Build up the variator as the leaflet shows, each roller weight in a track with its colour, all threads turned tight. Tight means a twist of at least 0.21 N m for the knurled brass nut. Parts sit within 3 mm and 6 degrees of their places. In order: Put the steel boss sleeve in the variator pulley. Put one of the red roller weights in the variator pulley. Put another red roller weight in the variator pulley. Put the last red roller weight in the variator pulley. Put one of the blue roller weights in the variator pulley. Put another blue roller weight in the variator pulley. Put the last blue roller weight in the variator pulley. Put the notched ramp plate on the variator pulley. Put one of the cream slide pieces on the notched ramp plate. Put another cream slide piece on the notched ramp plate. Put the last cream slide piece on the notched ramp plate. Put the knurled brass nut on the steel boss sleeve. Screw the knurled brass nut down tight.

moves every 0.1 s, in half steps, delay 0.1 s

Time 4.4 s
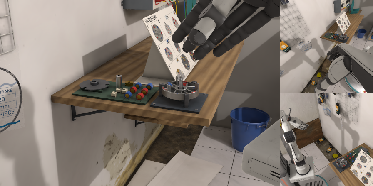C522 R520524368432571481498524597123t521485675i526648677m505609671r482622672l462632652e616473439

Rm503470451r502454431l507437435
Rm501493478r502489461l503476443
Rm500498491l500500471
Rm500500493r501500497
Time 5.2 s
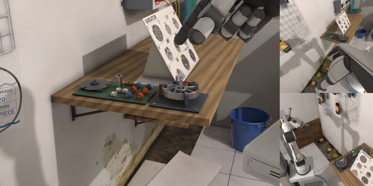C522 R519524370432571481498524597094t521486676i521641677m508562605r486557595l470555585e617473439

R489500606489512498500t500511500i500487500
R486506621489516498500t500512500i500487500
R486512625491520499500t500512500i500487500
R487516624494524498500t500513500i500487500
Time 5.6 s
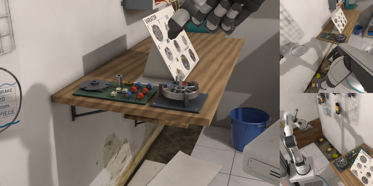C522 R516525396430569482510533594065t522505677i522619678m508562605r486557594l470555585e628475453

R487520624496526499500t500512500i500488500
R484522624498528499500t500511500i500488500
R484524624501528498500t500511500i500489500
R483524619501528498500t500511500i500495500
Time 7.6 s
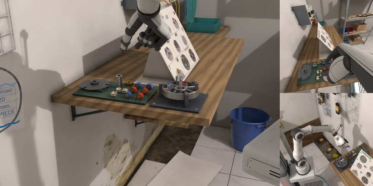C522 R492566523450578537568509573025t521534676i521599678m509562605r486557594l470556585e599475445

R478580591506496487500
R480582583505496489500
R484574567504494491500
R488560550503494492500
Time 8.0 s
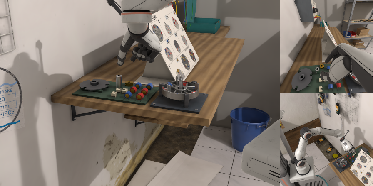C522 R488584542456582538566500575025t521534676i521599678m509562605r486557594l470556585e582482455

R494538530503496495500
R498522518502498497500
R497510508
R501504503
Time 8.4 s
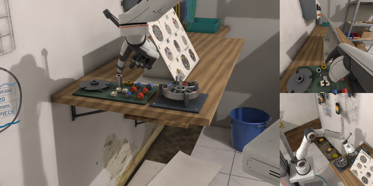C522 R486592548458583537564497577025t521534676i521599678m509562605r486557594l470556585e575486460

hold
hold
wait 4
R503496499
hold
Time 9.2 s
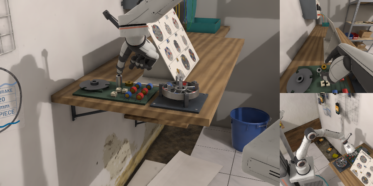C522 R486592548458583538564497577025t521534676i521599678m509562605r486557594l470556585e575487460

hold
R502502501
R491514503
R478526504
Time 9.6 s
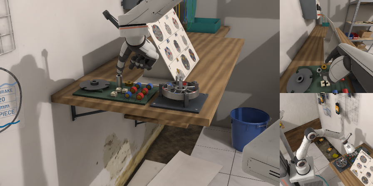C522 R486592549458583538564497577025t521534676i521599678m509562605r486557594l470556585e574487460

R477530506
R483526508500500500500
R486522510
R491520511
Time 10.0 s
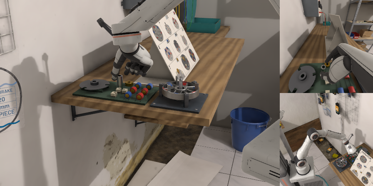C522 R481599550459583538564497577025t521534676i521599678m509562605r486557594l470556585e569491463

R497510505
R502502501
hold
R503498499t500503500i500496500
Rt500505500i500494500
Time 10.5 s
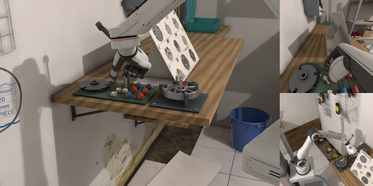C522 R480602551459583538564497577025t521534676i521599678m509562605r486557594l470556585e566493464

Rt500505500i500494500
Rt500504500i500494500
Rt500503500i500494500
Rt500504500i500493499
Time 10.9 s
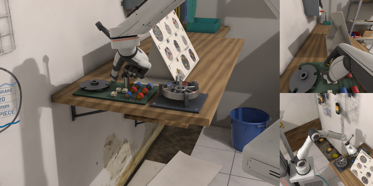C522 R480601551459583538564497577017t522539676i522593679m509562605r486557594l470556585e566493464

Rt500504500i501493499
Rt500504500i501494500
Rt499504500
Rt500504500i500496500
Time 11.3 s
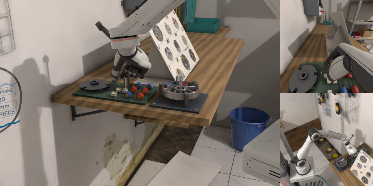C522 R480601551459583538564497577008t522544677i523584678m509562605r486557594l470556585e566493464

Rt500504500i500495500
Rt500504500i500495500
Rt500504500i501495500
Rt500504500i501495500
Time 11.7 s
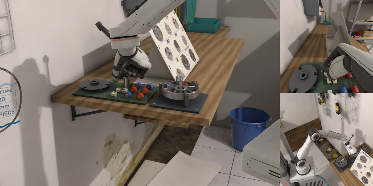C522 R480601551459583538564497577000t522549677i523579678m509562605r486557594l470556585e566493464

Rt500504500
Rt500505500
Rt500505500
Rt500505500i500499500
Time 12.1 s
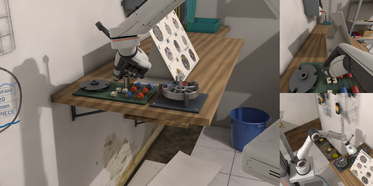C522 R480601551459583538564497577000t522554677i524574679m509562605r486557594l470556585e566493464

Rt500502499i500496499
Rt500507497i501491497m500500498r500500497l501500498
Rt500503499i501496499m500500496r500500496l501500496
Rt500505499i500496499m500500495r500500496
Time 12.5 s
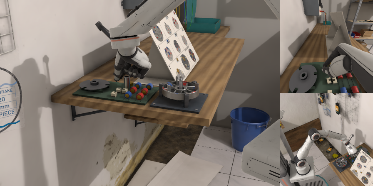C522 R480601551459583538564497577000t521556677i524573678m509562605r486557593l470556584e566493464

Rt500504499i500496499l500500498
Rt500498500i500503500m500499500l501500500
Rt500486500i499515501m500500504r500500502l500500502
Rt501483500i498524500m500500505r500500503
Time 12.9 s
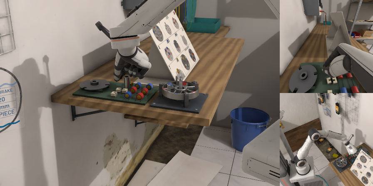C522 R480601551459583538564497577000t521555677i524573678m509561600r486557590l470556581e566493464

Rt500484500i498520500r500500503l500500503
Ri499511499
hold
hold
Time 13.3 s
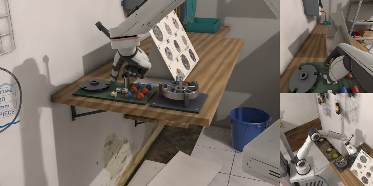C522 R480601551459583538564497577021t521537677i522596679m509562605r486557593l470556584e566493464

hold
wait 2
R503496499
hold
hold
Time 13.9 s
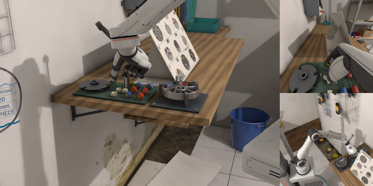C522 R480601551459583538564497577022t521536677i522597678m509562605r486557593l470556584e566493464

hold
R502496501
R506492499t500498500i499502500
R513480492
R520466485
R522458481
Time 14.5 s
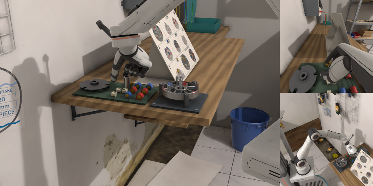C522 R481600551459583538564497577024t521534677i521599678m509562605r486557593l470556584e568492463

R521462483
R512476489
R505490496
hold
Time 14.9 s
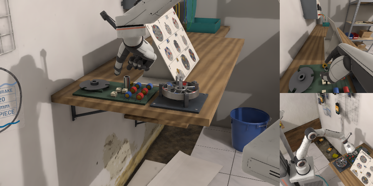C522 R484592547459583538564497577025t521534677i521599678m509562605r486557593l470556584e573487460

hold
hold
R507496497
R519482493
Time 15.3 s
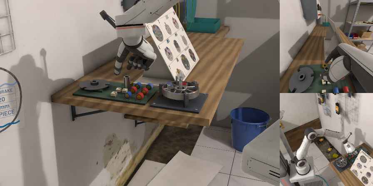C522 R484592547459583538564497577025t521534677i521599678m509562605r486557593l470556584e573487460

R531472487
R534492485
R531520487
R519522493
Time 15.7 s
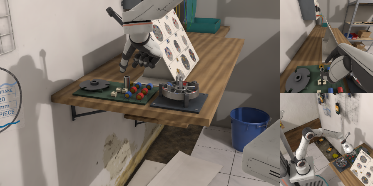C522 R490590544459583538564497577025t521534677i521599678m509562605r486557593l470556584e578484458

hold
R504498498
hold
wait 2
R496512507
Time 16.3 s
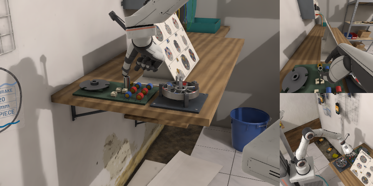C522 R492592544459583538564497577025t521534677i521599678m509562605r486557593l470556584e579484458

R491526513
R487532515
R488526514t500504500i500496500
R492520509t500506500i500494500
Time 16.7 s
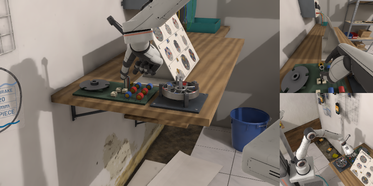C522 R489597546459583538564497577025t521534677i521599678m509562605r486557593l470556584e575487460

R496516507t500506500i500493500
R497508505t500505500i500493500
R498506503t500505500i500493500
Rt500504500i501493500
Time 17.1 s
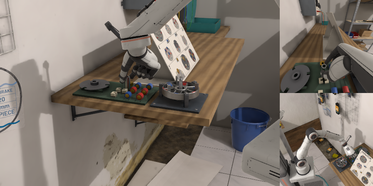C522 R487601548459583538564497577014t521541677i522591679m509561605r486557593l470556584e571489462

Rt500505500i501493500
R503498499t500505500i500497500
Rt500504499i500494498
Rt501509497i502488496m500500496r500501497l500500497
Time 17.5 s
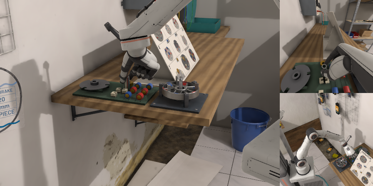C522 R487602548459583538564497577008t521545677i522586679m509561605r486557593l470556584e571489462

Rt501514495i503483494r500500496l501500496
R503494499t501516495m500500495r500500496l501501496
R506470499t501517495i502484495m500500495r500500496l501501496
R513444494r500500496
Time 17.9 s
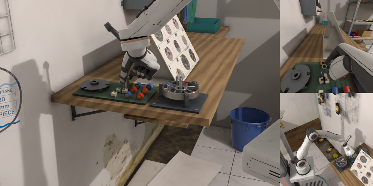C522 R487601548459583538564497577007t521545676i522584678m509562601r486557589l470556581e571489462

R538434480t503516496m500500496r500501496l500501497
R567440461500504500500m500500496r499501496l500501497
R589450449500506500500
R600460444500508500500m500500496r500501496l500501497
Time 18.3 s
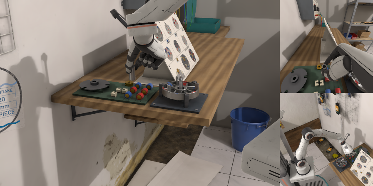C522 R495589543459583538565497576007t521545677i522584678m509562596r486558584l470558576e582482456

R604466442500508500500
R605466440498508499500m500501496r500502498l500501498
R604466442498508499500
R600468444498508499500m500501498r499502499
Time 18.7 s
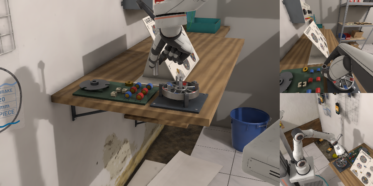C522 R517581531460582540568497573007t521545677i522584678m509563591r486559580l469559573e603475446

R577484460498506499500
R550498476498506499500
R523504491
R508502498499502497500
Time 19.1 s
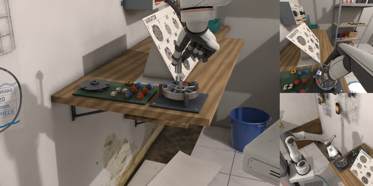C522 R534577522462582542572498570008t521545677i522584678m509564590r486560580l469560573e621473440

hold
hold
hold
hold
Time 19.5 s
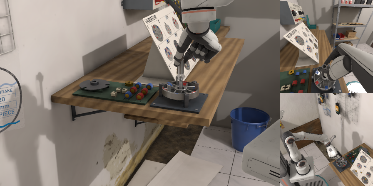C522 R535577521463583542572497569008t521545677i522584678m509564590r486560580l469560573e621473440

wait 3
R503504499
R506512499
R504516501
R503520499
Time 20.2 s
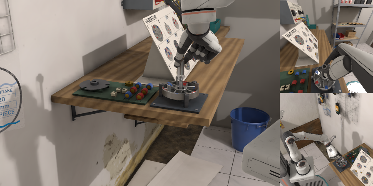C522 R536579521463583542572497569008t521545677i522584678m509564590r486560580l469560573e620473440

R503528499500504500500
R501534498500508500500
R498534499500512500500
R498530499500516500500
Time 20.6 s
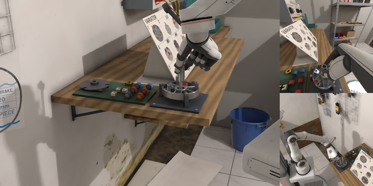C522 R536585521464583543574497567008t521545677i522584678m509564590r486560580l469560573e615473442

R499522497500520500500
R498516496500522500500
R498514499498522499500
R498512499498520499500
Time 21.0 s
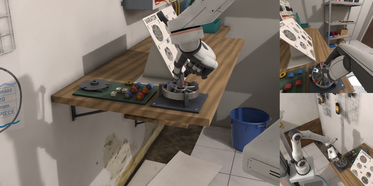C522 R536590521471583548583497555008t521545677i522584678m509564590r486560580l469560573e604474445

R498506499499512502500
hold
hold
R501510498500504500500
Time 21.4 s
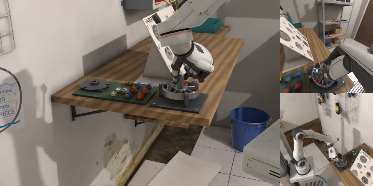C522 R535592521476583551588497547007t521545677i522584679m509564590r486560580l469560573e598476447

R501522498500508500500
R500526500500508500500
R500522500500508500500
R501512498
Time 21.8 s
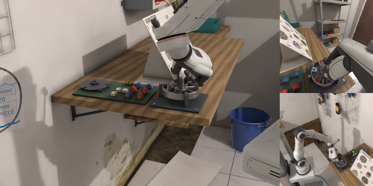C522 R535596521478583552590497543007t521545677i522584679m509564590r486560580l469560573e594477448

hold
hold
Rt502512497i502488496
R501500498t501504499i501496499
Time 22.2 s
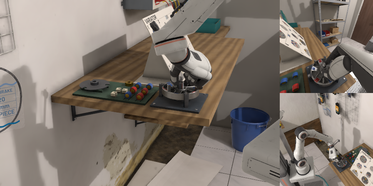C522 R535598521480583552591497541007t522546677i522584679m509564590r486560580l469560573e591478449

R501500498502500501500t500499500i500501500
Rt500499500i500501500
R502498501502500501500t500498500i500501500
R502496501t500497500i500501500
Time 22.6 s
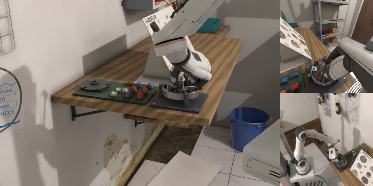C522 R535598521479582553591497541010t522544677i522587679m509564590r486560580l469560573e591478449

R503490499502500501500t500494500i499506499m500499502r500499502l500499502
R503480499t500490500i499511499m500501505r500496504l500500504
R503466499t500493500m500499506r500498508l500499505
R500456500500498500500t500497500m500496507r500499506l501497507
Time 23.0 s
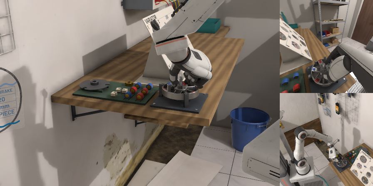C522 R535595521479582554591497541023t522536677i521596678m510564593r486557583l468559576e594477448

R488452499500488500500m499497507r500500504
R470456502499474502500m499499505r500500503l501498504
R447488503496454499500m500500503r500500503l501500502
R427522504494434498500i500499500m500500503r500500503l501500502
